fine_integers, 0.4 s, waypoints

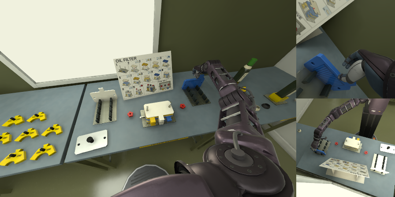R 573 -576 138, 9 -26 -96, 98 -14 13, 25, tips 13 21 105, 18 58 106, 3 58 106, -11 58 102, -23 60 92. Base. Head -20 50. Camera 123 -30 600, 60 -22 -77, -34 -94 0
57309,-57569,13772,21855,18709,-1417,2495,1274,2052,10468,1753,5818,10574,315,5796,10554,-1078,5847,10243,-2342,6044,9160,0,0,0,-3508,8730

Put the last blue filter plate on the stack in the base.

57297,-57510,9340,22106,19068,-1986,2717,1285,1911,10464,1751,5911,10588,295,5891,10571,-1076,5957,10257,-2348,6150,9155,1,-6,0,-3499,8730
